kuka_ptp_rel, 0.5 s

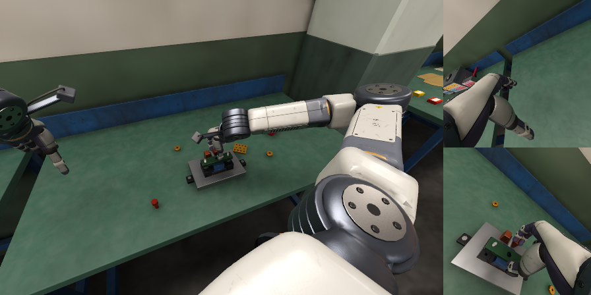R joints 98 87 -111 130 44 -67 78, 453 -391 112, 2 -1 -100, 92 -39 2, 41, tips 15 19 124, 24 74 125, 6 75 125, -10 40 66, -21 39 60. L joints 83 14 -66 87 47 -96 62, 624 -2 253, 0 0 -100, -100 0 0, 96, tips 15 12 123, 21 -106 124, 4 -106 125, -13 -107 122, -28 -104 102. Torso joints 716. Base. Head -46 43. Camera 106 -60 583, 51 -53 -68, -72 -69 0

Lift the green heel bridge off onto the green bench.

R: PTP_REL {A1 -3.01, A2 -0.49, A3 -1.53, A4 -0.63, A5 -4.18, A6 2.54, A7 3.36}
R: GRIP(9.8)
R: SET_thumb({thumb_x 2.7, thumb_y 25.3, thumb_z -6.3})
R: SET_index({index_x -1.6, index_y -13.5, index_z -3.0})
R: SET_middle({middle_x 0.0, middle_y -14.1, middle_z -3.5})
R: SET_ring({ring_x 0.1, ring_y 0.0, ring_z -3.3})
R: SET_little({little_x 0.4, little_y 0.5, little_z -2.9})
L: PTP_REL {A1 0.01, A2 0.02, A3 0.01, A4 0.15, A5 0.00, A6 -0.09, A7 0.08}
